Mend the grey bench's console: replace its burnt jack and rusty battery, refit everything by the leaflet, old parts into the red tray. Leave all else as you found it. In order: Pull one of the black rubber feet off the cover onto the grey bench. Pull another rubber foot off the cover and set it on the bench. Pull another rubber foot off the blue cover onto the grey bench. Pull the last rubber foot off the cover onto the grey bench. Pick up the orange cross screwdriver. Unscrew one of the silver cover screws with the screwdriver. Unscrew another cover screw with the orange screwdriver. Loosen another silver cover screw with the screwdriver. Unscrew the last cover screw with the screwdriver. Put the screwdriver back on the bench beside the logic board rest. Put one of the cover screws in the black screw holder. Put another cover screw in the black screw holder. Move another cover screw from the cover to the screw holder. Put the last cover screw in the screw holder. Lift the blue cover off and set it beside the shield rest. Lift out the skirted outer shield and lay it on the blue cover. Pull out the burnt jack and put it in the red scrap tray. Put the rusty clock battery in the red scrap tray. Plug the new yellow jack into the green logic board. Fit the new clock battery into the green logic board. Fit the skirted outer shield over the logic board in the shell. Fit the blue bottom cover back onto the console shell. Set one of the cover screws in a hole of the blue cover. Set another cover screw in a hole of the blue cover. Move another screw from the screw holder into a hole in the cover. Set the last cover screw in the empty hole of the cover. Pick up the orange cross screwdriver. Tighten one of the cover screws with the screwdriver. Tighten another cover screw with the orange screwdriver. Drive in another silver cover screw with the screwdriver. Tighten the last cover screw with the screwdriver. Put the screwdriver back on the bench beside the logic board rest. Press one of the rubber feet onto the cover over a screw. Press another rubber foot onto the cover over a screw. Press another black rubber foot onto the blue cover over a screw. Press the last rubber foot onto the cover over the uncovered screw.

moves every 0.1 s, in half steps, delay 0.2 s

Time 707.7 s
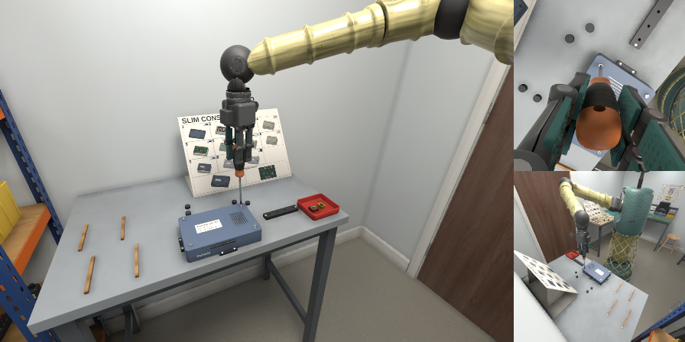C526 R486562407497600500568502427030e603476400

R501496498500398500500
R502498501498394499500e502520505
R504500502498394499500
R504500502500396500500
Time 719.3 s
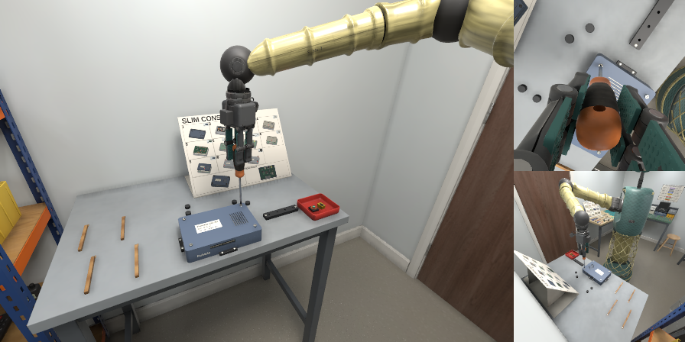C526 R486562407498600500572502431030e604478400

R503500499501398498500
R502498501498396499500
R503498499498396499500
R503498499500394500500
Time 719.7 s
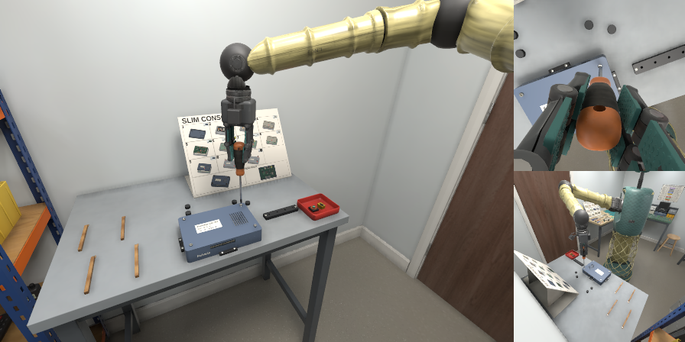C526 R486561407499600499600501496030e605481401

R500500500500396500500
R500500500498396499500e500518504
R500500500498396499500
R501500503500394500500
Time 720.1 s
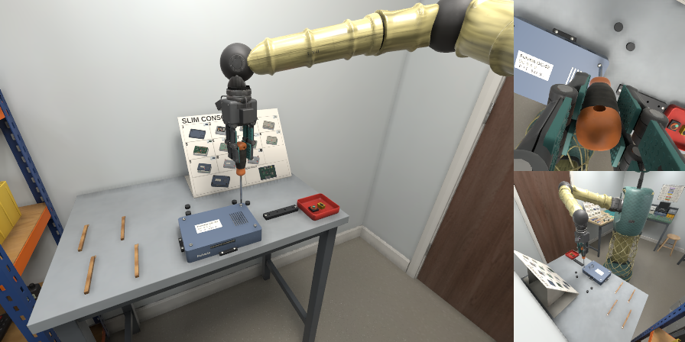C526 R487561408500600498574501568030e605484402

R499498502500394500500
R499498502500396500500
R497498501500396500500e498514504
R497500501498396499500
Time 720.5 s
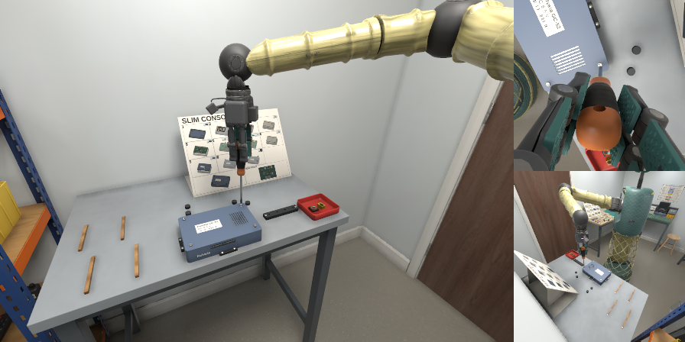C526 R487561408501600499504501600030e604486402

R497500501498394499500
R497498501500396500500
R498498499500396500500
R496498498500396500500
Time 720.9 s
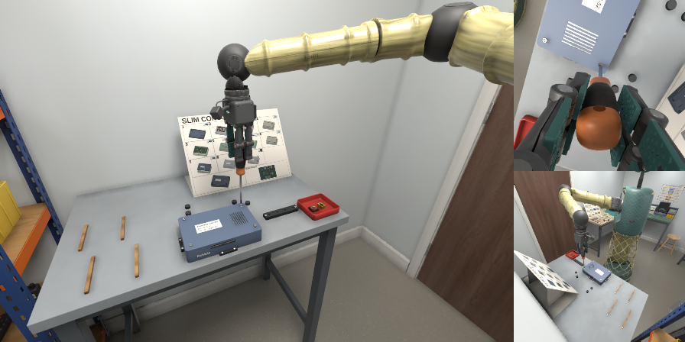C526 R486561409502600500433501574030e604488403

R496498498500396500500e501514503
R496498498500396500500
R496500498500394500500
R497500496500394500500
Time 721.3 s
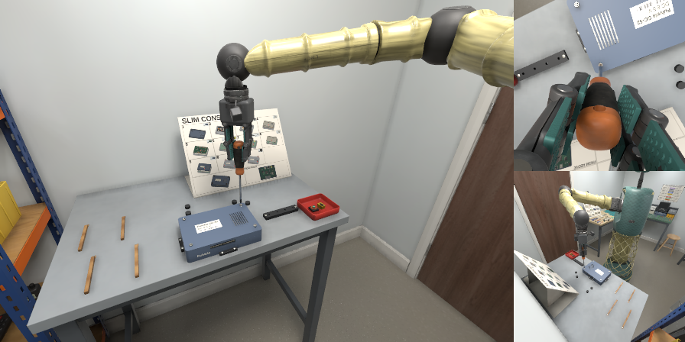C526 R486561409501600502400501505030e604490403

R498502495498396499500
R498508495498396499500e501514503
R497514496500400500500e503520504
R498512499502458501500
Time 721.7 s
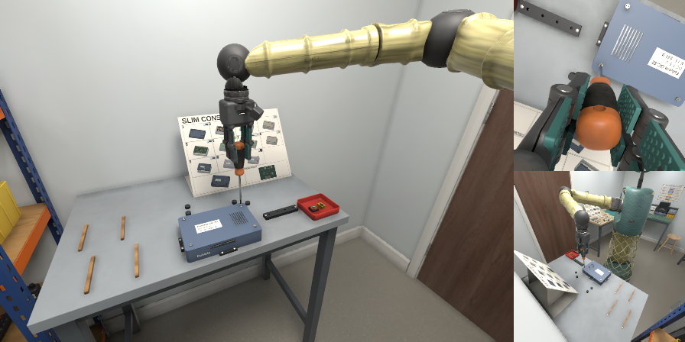C526 R485562408500600502426501433030e604492404

R500508500500540500500
R501508503500590500500
R501508503500606500500
R504508502500608500500
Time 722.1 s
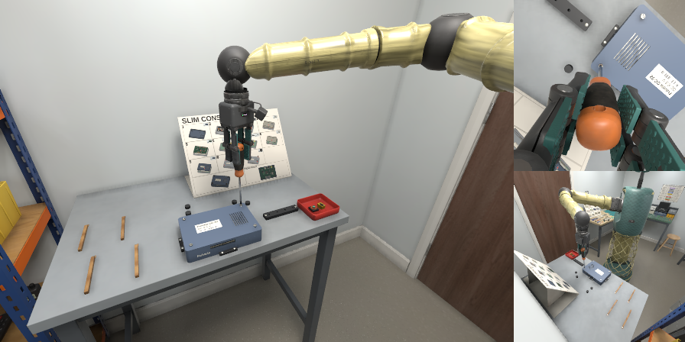C526 R485562408500600502419501441030e604492404

R504508502502606501500e500500500
R502508501500606500500
R502508501500608500500
R503508499502606501500
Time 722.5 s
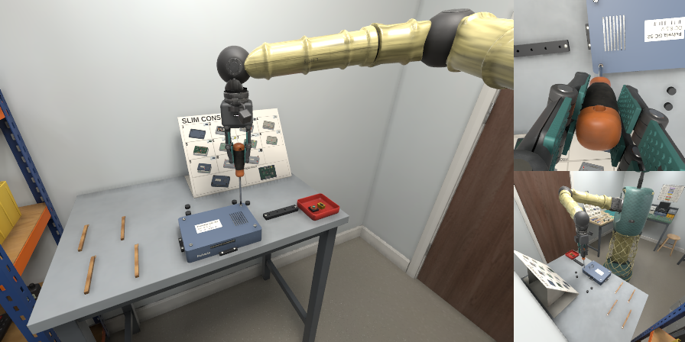C526 R486562409501600501401501515030e604491403

R503508499502606501500
R503508499502608501500
R503508499500608500500e504500500
R503508499502606501500e504502500
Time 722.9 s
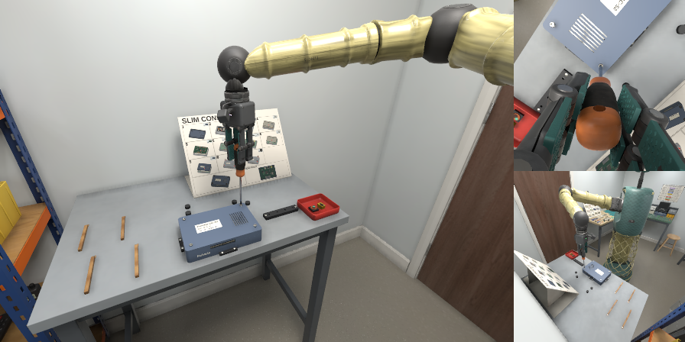C526 R486563409502600500440501580030e604488403

R502508496502608501500
R502508496502608501500
R499508497502606501500
R499508497500606500500
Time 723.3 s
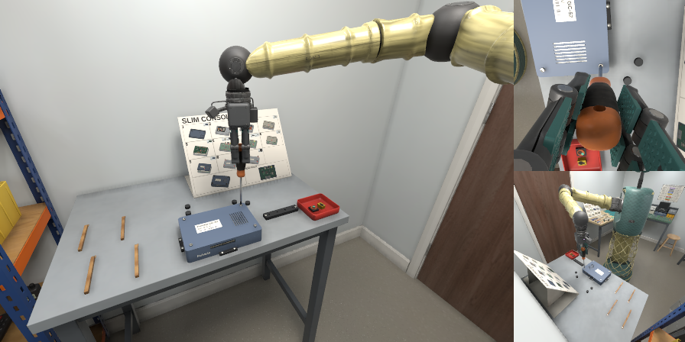C526 R487563408501600499514501599030e605487403

R499508497500608500500e498496499
R499508497502608501500e498496499
R499508497502606501500e501492498
R498508499500606500500e499490497
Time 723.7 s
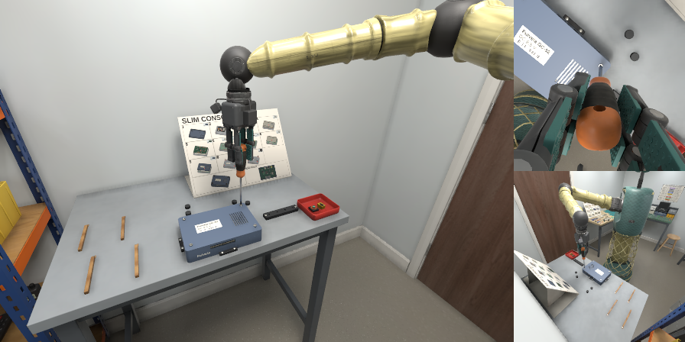C526 R487563407500600498579502561030e605485402

R496508498501606498500e496492498
R496508498501606498500
R498508499503608499500
R497508501502608501500
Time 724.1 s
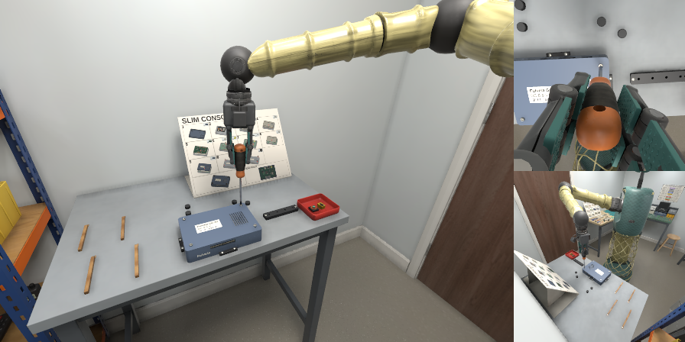C526 R486563407499600499599501489030e604483402

R497508501500608500500
R496508503501590498500
R499508502501552498500
hold
